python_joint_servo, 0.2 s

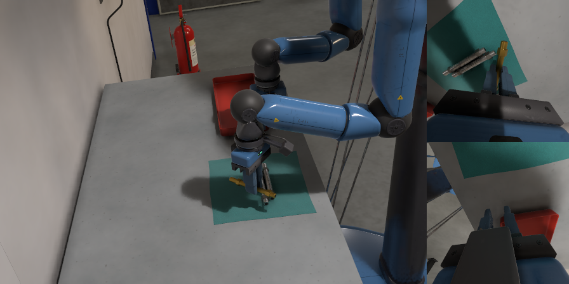R joints -34 -13 120 0 -107 -57, 303 -67 56, -1 0 -100, 100 0 -1, 27. L joints 0 -7 116 0 -109 -40, 384 214 66, 0 0 -100, 64 77 0, 12. Torso joints 782. Base. Camera 452 1141 847, 1 -82 -57, -99 6 -11
right.servo_j([-0.585, -0.231, 2.092, 0.005, -1.864, -0.989])
right.gripper.move(0.027)
left.servo_j([-0.005, -0.125, 2.027, 0.000, -1.903, -0.690])
left.gripper.move(0.012)
torso.move(0.782)
base.move(0.000, 0.000, 0.000)

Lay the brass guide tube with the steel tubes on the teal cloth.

left.servo_j([-0.055, -0.140, 2.037, 0.000, -1.898, -0.788])
left.gripper.move(0.000)
